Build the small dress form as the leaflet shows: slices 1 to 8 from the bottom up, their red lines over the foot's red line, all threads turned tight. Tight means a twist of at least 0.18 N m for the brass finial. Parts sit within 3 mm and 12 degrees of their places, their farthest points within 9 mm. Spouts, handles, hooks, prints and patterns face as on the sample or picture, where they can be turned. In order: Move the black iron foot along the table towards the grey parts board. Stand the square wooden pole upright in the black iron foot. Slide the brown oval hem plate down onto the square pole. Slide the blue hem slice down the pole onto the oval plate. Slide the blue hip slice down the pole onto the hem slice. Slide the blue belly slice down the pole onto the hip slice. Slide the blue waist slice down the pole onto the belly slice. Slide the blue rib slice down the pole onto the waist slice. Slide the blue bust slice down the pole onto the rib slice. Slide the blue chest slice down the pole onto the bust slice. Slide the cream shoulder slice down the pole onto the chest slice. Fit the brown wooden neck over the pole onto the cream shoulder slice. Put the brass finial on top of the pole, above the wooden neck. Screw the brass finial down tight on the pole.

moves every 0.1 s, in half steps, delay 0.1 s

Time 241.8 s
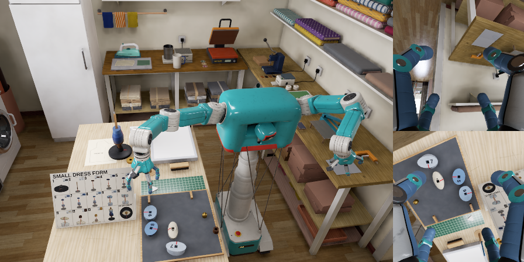C537 R454719452498600492445505583105t500441623i559500623m500559624r441500623e475690522 L680723492556576533418546533085t500548623i549500623m500451623r451500623e688670537

hold
hold
hold
R500500500 B500500500
R499514503
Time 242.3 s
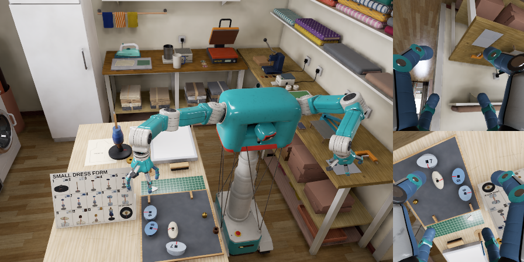C537 R453719453498600492445505583105t500441623i559500623m500559624r441500623e475690522 L680722492556576533418546534085t500548623i549500623m500451623r451500623e688670537

R500534504
R499568503
R500598500
R500618500
R500624500
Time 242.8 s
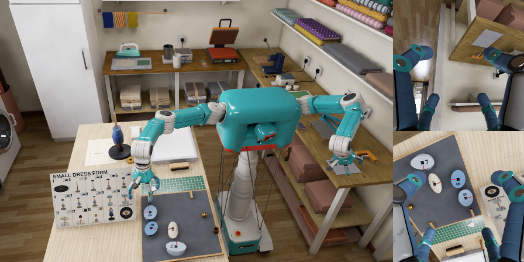C537 R453737453498600492445505583105t500441623i559500623m500559624r441500623e470696526 L680722492556576533418546534085t500548623i549500623m500451623r451500623e688670537

R500628500
R500626500e491540500
R501628502e496542496
R503626501e500550491
R501622502e505552488
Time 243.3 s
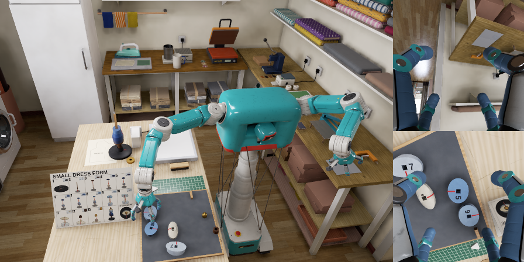C537 R454775453498600492445505583105t500441623i559500623m500559624r441500623e466710527 L680722492556576533418546533085t500548623i549500623m500451623r451500623e688670537

R500610500
R500580500
R500550500501500502500
R499520503
hold
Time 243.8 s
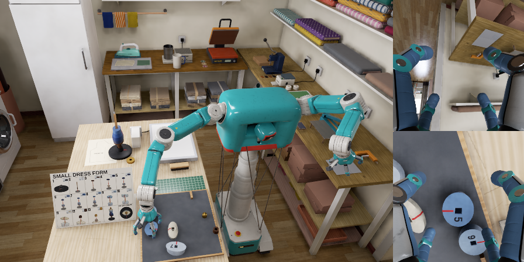C537 R454795452497600493445504583105t500441623i559500623m500559624r441500623e468720524 L680722492556576533418546534085t500548623i549500623m500451623r451500623e688670537

hold
hold
R500496500
hold
R500504500
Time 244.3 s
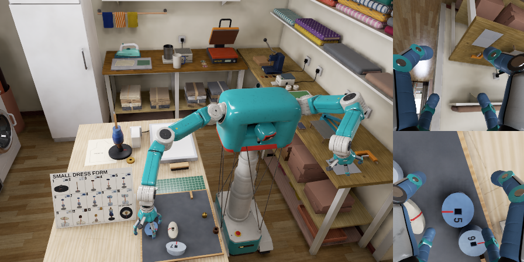C537 R454795452497600493445504583105t500441623i559500623m500559624r441500623e468720524 L680722492556576533418546534085t500548623i549500623m500451623r451500623e688670537

R501516502
R501530502
R501542502499500498500
R501546502
R501538502
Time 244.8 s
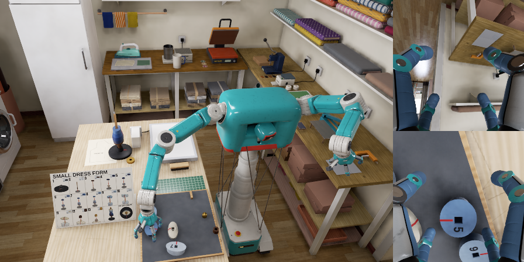C537 R454802452498600493445505583105t500441623i559500623m500559624r441500623e470724523 L680722492556576533418546534085t500548623i549500623m500451623r451500623e688670537

R499526503t500510500i491500500m500493500r508500500
R501514502t500514500i488500500m500489500r512500500
R500506500i488500500m500489500r512500500
Ri488500500m500489500r512500500
Ri495500500m500491500r505500500
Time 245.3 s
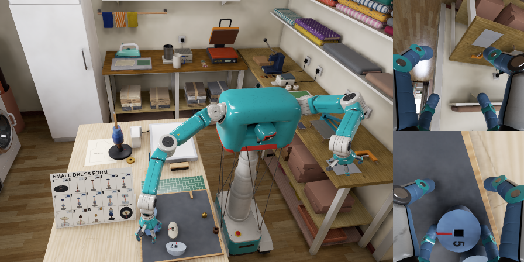C537 R454808452498600492445505583082t500454623i548500623m500549623r452500623e472728522 L680722492556576533418546534085t500548623i549500623m500451623r451500623e688670537

Rt500502500i495500500m500501500r499500500
Rt500497500i499500500m500499500r501500500
R499496503t500497500i493500499m500494499r508500499
Rt500502500i488500498m500486498r515500498
Rt500508499i483500497m500481497r520500497
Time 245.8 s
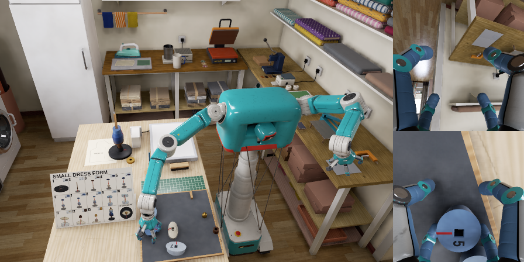C537 R454808452498600492445505583080t500453623i538500622m500547623r455500623e472728522 L680722492556576533418546534085t500548623i549500623m500451623r451500623e688670537

hold
hold
Rt500499500i513500502m500495500r503500500
R503496501t500498501i515500503m500494500
Rm500493500r504500500
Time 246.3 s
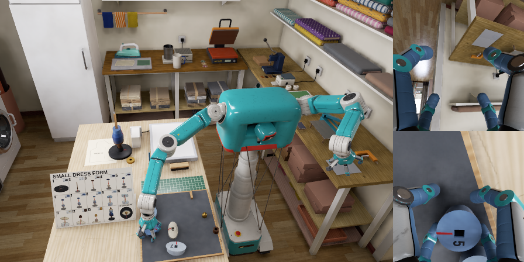C537 R454808452498600492445505583074t500459623i535500622m500547623r455500623e472728522 L680722492556576533418546534085t500548623i549500623m500451623r451500623e688670537

Rm500491500r506500500
Rm500490500r507500500
Rm500490500r508500500
Rm500489500r509500500
Rm500489499r511500499
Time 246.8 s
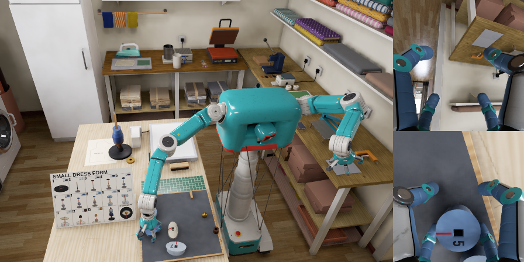C537 R454808452498600492445505583073t500458623i541500623m500545624r454500624e472728522 L680722492556576533418546534085t500548623i549500623m500451623r451500623e688670537

R500494500m500489499r512500499
R500486500m500488499r513500499
R501474502m500488498
R500454504m500487498r514500498
R500434509r515500498
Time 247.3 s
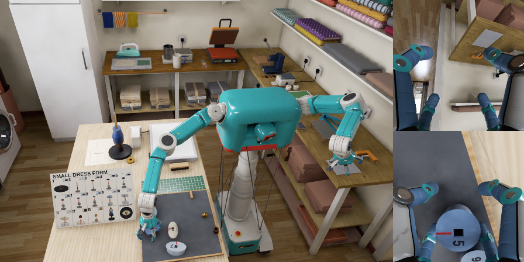C537 R454803452498600492445505583072t500458623i541500623m500544624r454500624e470725523 L680722492556576533418546534085t500548623i549500623m500451623r451500623e688670537

R505422524m500486498r516500498
R509418545500498500500r516500498
R512416570500494500500m500485497r517500497e452418575
R515416589500492500500r518500497
R520416598500492500500m500484497r518500497
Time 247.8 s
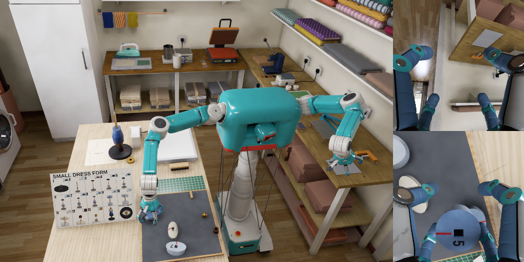C537 R456782466497600492442505581073t500458623i541500623m500545623r455500623e459706539 L680722492556576533418546534085t500548623i549500623m500451623r451500623e688670537

R520418599502492499500m500483497r519500497
R520420598501492497500
R518418598501492497500m500482497r520500497
R512418597502492499500m500481496
R506420593502490499500r521500496
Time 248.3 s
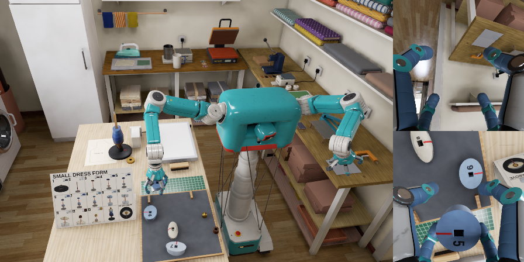C537 R461761492498600492436506577073t500458623i541500623m500545623r456500623e455687565 L680722493556576533418546533085t500548623i549500623m500451623r451500623e688670537

R490422588502490499500m500480496
R474426582502492499500m500480496r522500496e520464589
R455430576500492500500m500479496
R439432571499490498500r523500495
R423436565502490499500m500478496r524500495
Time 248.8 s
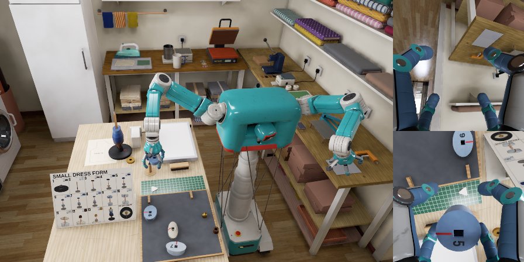C537 R452742513500600491430506571072t500458623i541500623m500544623r456500623e461677588 L680722493556576533418546533085t500548623i549500623m500451623r451500623e688670537

R412436562502492499500
R409438559500492500500m500477495r524500495
R409438559500490500500m500476495r525500495
R415442558500490500500
R421446553501492502500m500475495r526500494
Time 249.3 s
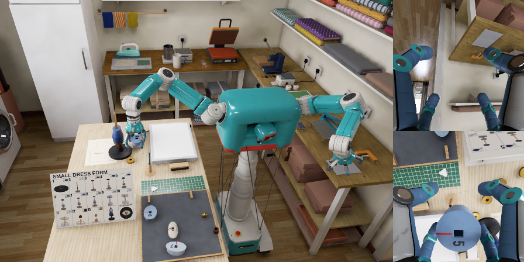C537 R429726528501600491424507565072t500458623i541500623m500544623r456500623e463676596 L680722493556576533418546533085t500548623i549500623m500451623r451500623e688670537

R444460539501494502500
R465474524m500474495r527500494
R483486511
Rm500473494
Rr528500493
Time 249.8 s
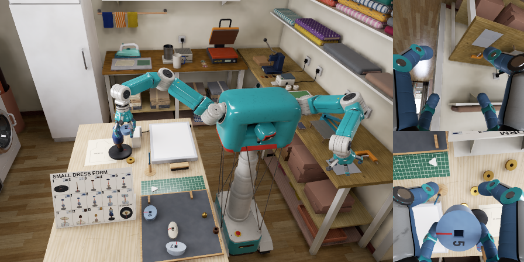C537 R420720534501600492423506563073t500458623i541500623m500544623r457500623e463676596 L680722493556576533418546533085t500548623i549500623m500451623r451500623e688670537

Rm500472494
Rm500471493
hold
Rm500470493r529500493
B499500500
